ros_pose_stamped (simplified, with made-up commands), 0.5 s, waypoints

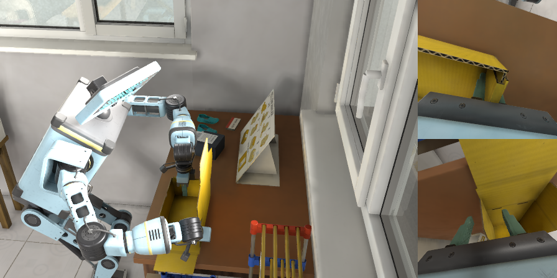R 555 -356 57, 4 62 -78, -100 7 0, 64. L 478 -67 22, 1 1 -100, 3 100 1, 10. Base. Camera 670 -1514 1253, -5 83 -55, 100 6 -1
right_pose: {position: {x: 0.5548, y: -0.3564, z: 0.0572}, orientation: {x: -0.643, y: 0.691, z: 0.227, w: 0.242}}
right_gripper: {position: 0.0637}
left_pose: {position: {x: 0.4782, y: -0.0674, z: 0.0220}, orientation: {x: 0.017, y: 1.000, z: 0.005, w: 0.005}}
left_gripper: {position: 0.0102}
base: {forward: 0.0000, left: 0.0000, turn_left: 0.000}

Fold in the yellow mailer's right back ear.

right_pose: {position: {x: 0.4915, y: -0.3146, z: 0.0425}, orientation: {x: -0.663, y: 0.716, z: 0.151, w: 0.157}}
left_pose: {position: {x: 0.4783, y: -0.0688, z: 0.0163}, orientation: {x: 0.015, y: 1.000, z: 0.007, w: -0.001}}
left_gripper: {position: 0.0089}
base: {forward: 0.0004, left: -0.0005, turn_left: 0.000}
